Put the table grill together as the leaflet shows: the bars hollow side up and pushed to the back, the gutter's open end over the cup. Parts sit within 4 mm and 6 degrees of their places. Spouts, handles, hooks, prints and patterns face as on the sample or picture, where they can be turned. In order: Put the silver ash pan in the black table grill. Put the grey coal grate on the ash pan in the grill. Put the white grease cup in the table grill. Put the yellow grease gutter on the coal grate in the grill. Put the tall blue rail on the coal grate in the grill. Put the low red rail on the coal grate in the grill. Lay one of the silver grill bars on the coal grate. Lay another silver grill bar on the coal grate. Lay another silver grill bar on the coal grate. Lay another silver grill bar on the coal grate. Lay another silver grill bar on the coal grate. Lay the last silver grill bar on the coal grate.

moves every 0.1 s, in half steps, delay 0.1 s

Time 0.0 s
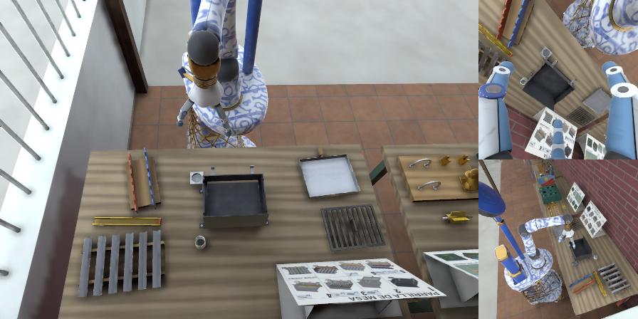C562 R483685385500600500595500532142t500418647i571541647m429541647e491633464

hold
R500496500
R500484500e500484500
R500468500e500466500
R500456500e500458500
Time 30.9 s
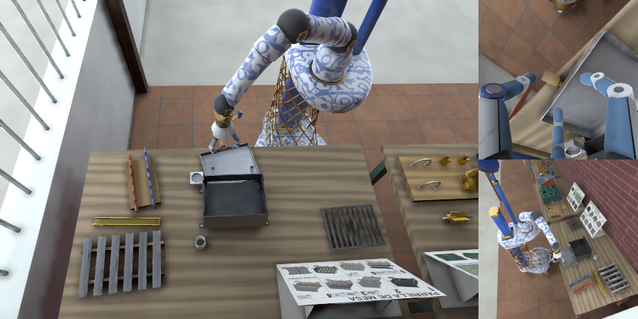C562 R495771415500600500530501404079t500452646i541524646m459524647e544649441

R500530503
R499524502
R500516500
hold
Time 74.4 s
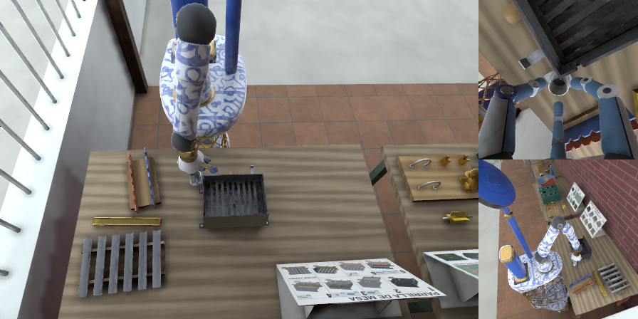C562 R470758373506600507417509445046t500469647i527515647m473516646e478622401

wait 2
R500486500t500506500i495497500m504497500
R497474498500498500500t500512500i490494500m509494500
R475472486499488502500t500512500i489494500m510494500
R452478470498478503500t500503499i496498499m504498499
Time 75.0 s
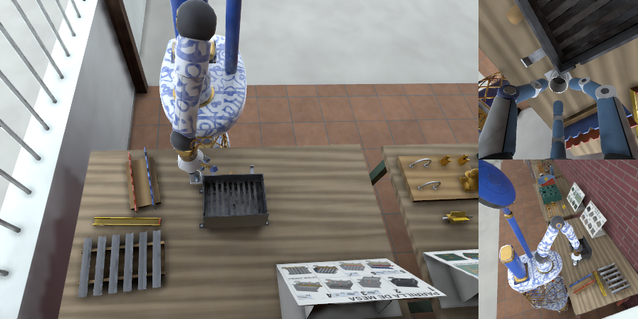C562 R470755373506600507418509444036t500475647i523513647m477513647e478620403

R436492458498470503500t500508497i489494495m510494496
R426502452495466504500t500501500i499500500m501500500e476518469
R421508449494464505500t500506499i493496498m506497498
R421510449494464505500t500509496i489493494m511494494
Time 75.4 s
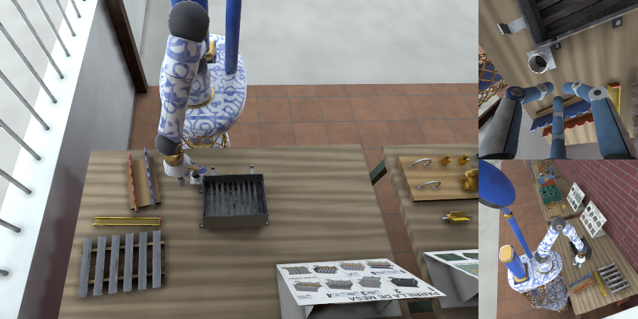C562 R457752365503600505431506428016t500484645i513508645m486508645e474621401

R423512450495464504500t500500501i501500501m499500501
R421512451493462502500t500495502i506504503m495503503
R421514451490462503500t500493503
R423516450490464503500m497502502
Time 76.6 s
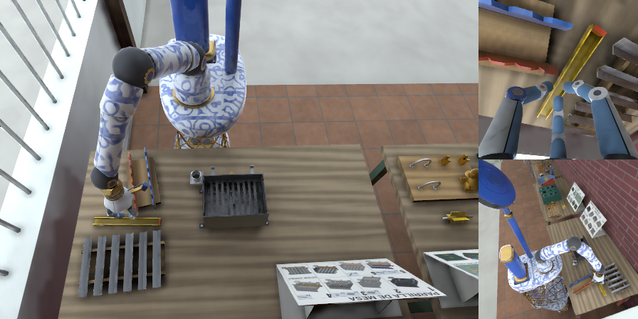C562 R412766336500600492499492400020t500482647i515509646m484509647e440641384

R500510500
hold
R500500500500498500500
R500500500
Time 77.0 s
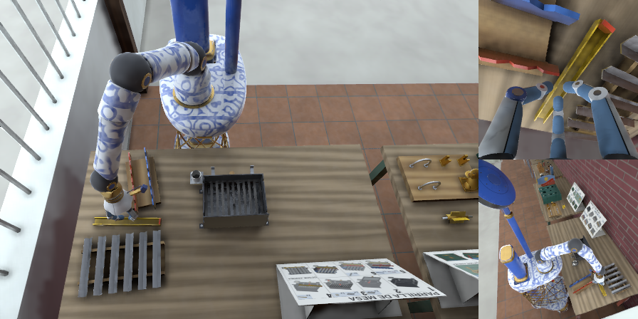C562 R411769336500600492500492400020t500482647i515509646m484509647e439643383

hold
hold
R500508497499500502500
R499518494
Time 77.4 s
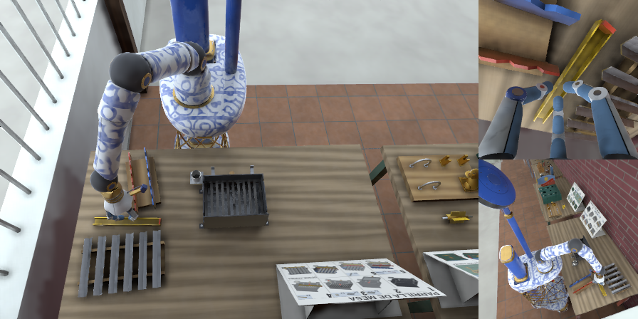C562 R411769335500600491501491400020t500482647i515509646m484509647e439643383

R501526493
R499528494497500500500
R500524497
R500516497
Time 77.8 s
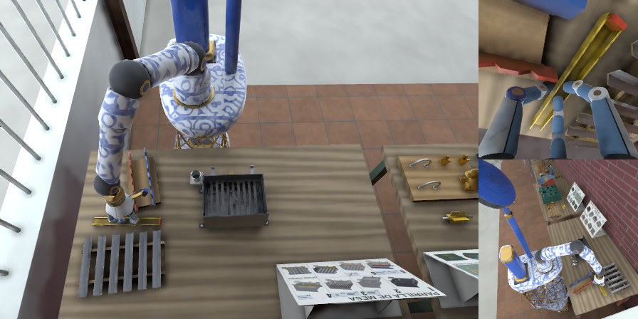C562 R411775334500600490502490400020t500482647i515509646m484509647e437647381

hold
R500502500
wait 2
Rt500505500i497498500m504498500
hold
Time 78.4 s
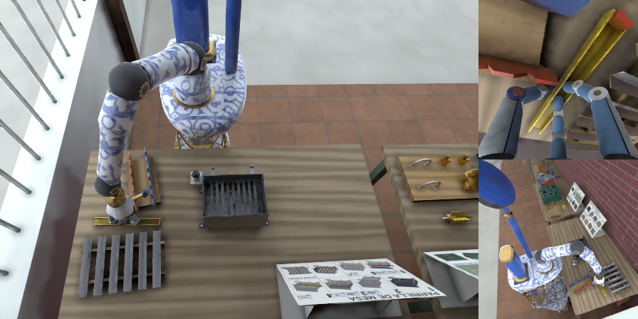C562 R411776334499599490502490401019t500482647i515509646m485509646e437649380

Rt500505500i496498500m504498500
Rt500505500i496498500m504498500
Rt500503500m504498500
Rt500500499i497498500m504497500
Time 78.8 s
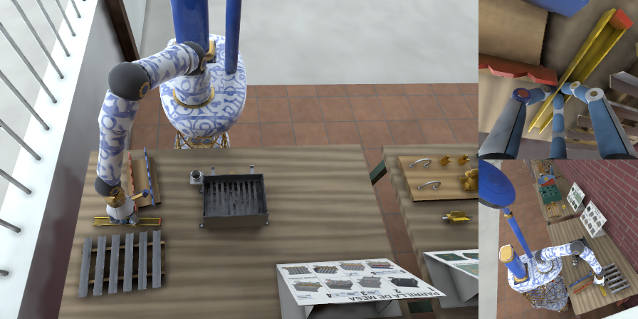C562 R411776334499599490502490401009t500488647i511507646m489507646e437649380

Rt500499499i497498500m504497500
Ri497498500
Ri496498500m504498500
Ri496498500m502499500
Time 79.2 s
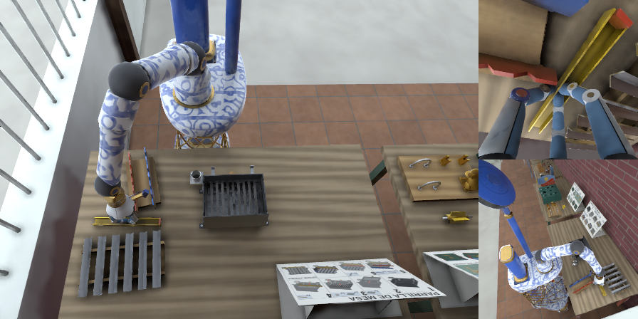C562 R411776334499599490502490401004t500486647i508505647m493504647e437648380

Ri496497500m499500500
Rt500508496i490494493m510494493
Rt500517491i481489485m521488484
Rt500523486i475485477m529484476
Rt500521487m527485478
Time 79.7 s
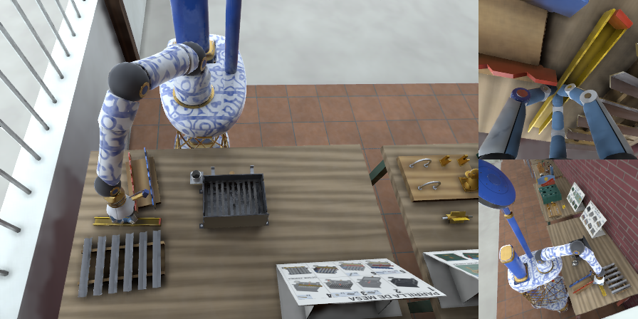C562 R411777334500599490502490401000t500489645i505503645m494502645e437649380

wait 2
R500486500
R500470500
R500450500
R500432500
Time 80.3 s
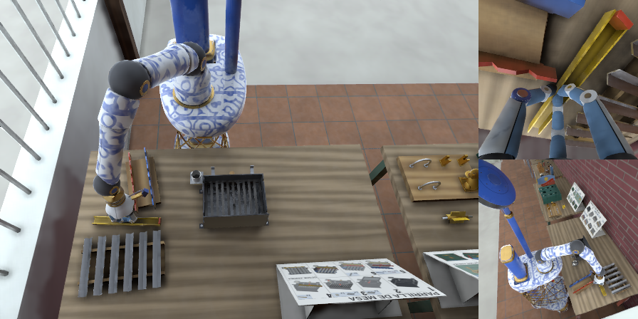C562 R411774334500600490501490400000t500489645i505502645m494502645e437647381

R506414502
R518404509
R544416524
R575438538503498500500
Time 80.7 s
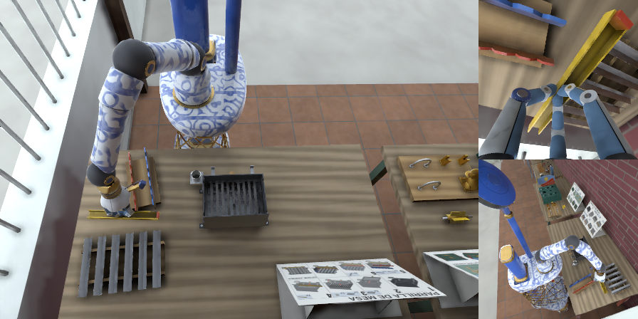C562 R413756335499599490501490401000t500489645i505502645m494502645e443635388

R590458544
R596470547501498498500
R597480551
R601484553501498498500
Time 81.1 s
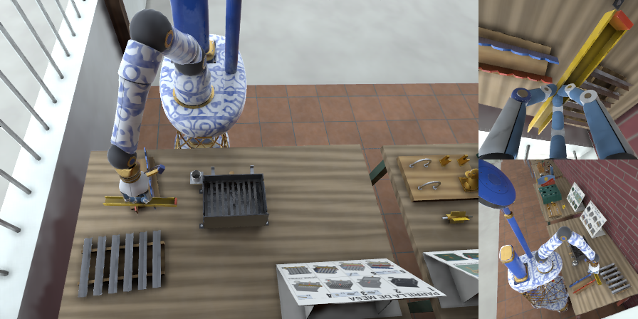C562 R431746344500600490503490401000t500489645i505503645m494502645e454623398

R600486550
R599488549503498500500
R597490551
R597488551501498498500
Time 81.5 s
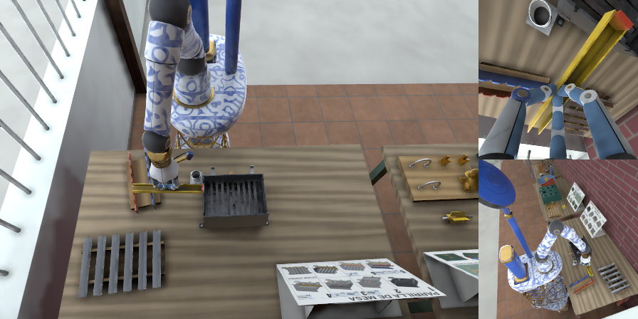C562 R453743355500600491504491401000t500489645i505502645m494502645e465616408

R600488550
R600490550500498500500
R600492550501496498500
R597496551
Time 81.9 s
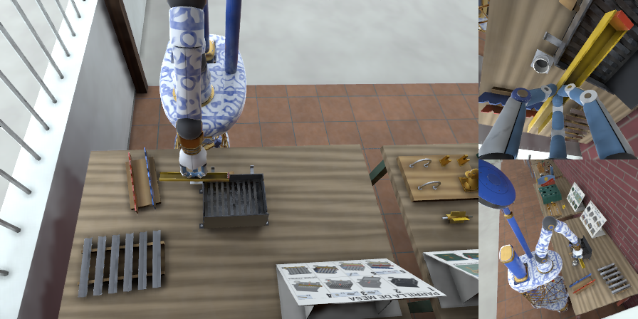C562 R474741366500600490505490401000t500489645i505502645m494502645e473612418

R591504546501498498500
R584512542
R564520532
R543528523
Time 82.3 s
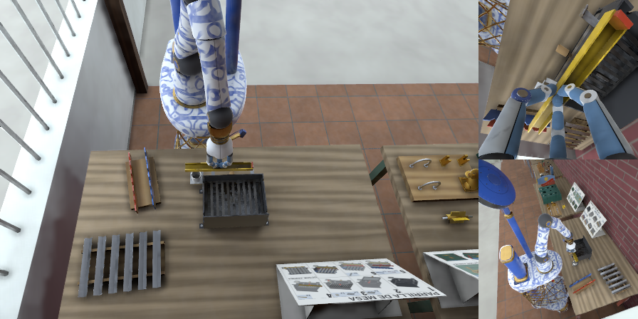C562 R495742376500600491507491401000t500489645i505502645m494502645e480612423

R521526512
R506518502
R500508500
R500502500
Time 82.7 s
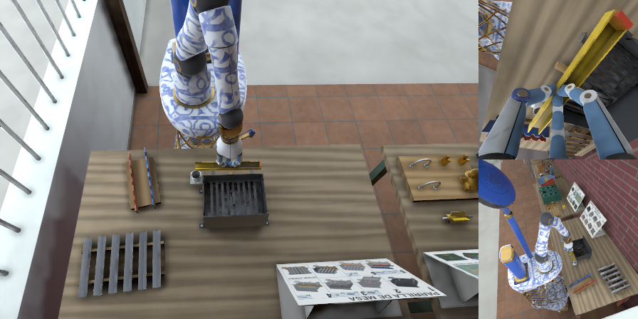C562 R501748379500600491507491401000t500489645i505502645m494502645e485614420

hold
hold
hold
R501508496498498499500
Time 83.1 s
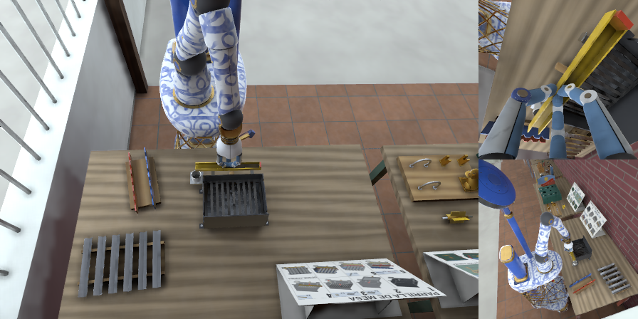C562 R501748379501600491507491401000t500489645i505502645m494502645e486614419

R501518493
R499526494
R500528497
R501522498
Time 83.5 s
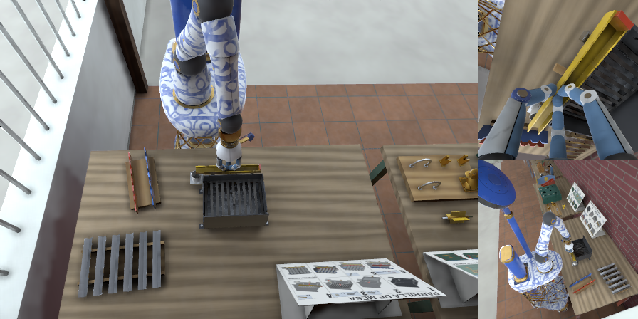C562 R501753378501600491508491401000t500489645i505502645m494502645e487616415

R500514500
hold
R499500502
hold
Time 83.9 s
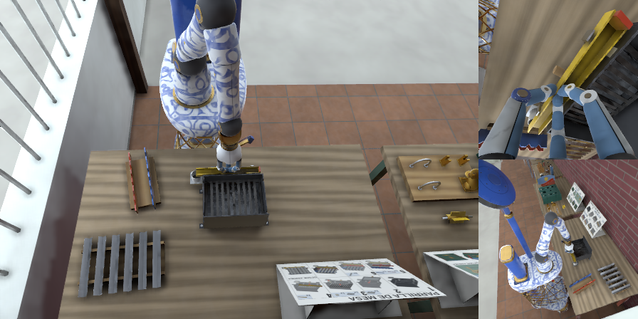C562 R501756378501600491508491401000t500489645i505502645m494502645e489618412

hold
R500500500t500515491i481489485m521489485
Rt500505498i493496496m508496496
Rt500499500i501500500m499500500
Rt500499500i501500500m499500500
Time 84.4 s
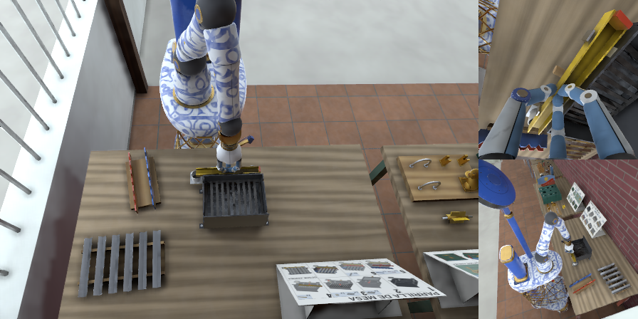C562 R501756378501600491508490401000t500488646i506503646m494503646e489618412

Rt500499499i501500499m498501499
Rt500498499i501501499
Rt500497500i503501500m497501500
Rt500497500
Rt500499500
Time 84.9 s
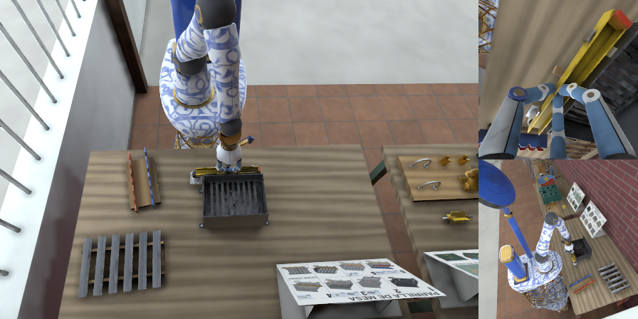C562 R501756378501600491508490401006t500485645i508504645m492504645e489618412

Rt500502500
Rt500503500m499501500
hold
hold
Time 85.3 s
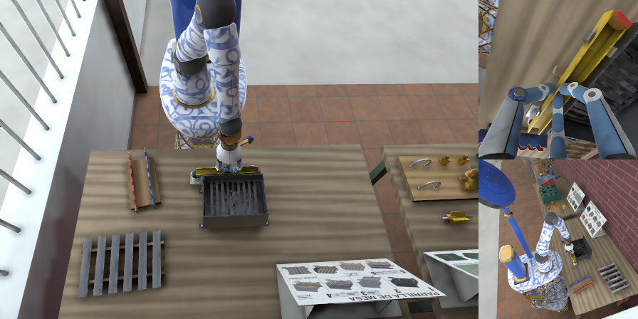C562 R501756378501600491508490401007t500486645i509505646m490505645e489618412

R500486500t500499500i502501500m498501500
R499470502t500496501i507505501m495503501
R498448503500504500500t500496501m495504501
R496430502500510500500t500497501i505503501m496503501
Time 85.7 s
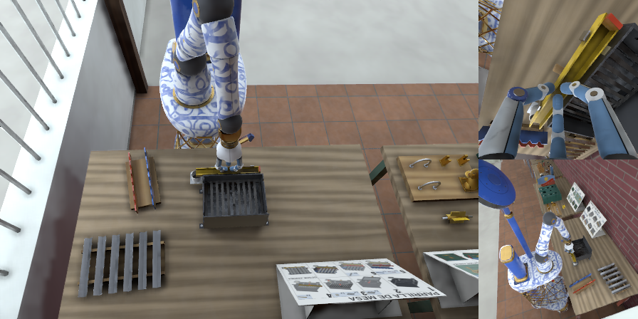C562 R501752378501600491507491401014t500484646i513507646m487507646e487616415

R476436499502520501500t500498500
R450458496502530501500
R434480494503536500500t500499500
R427494493503538500500
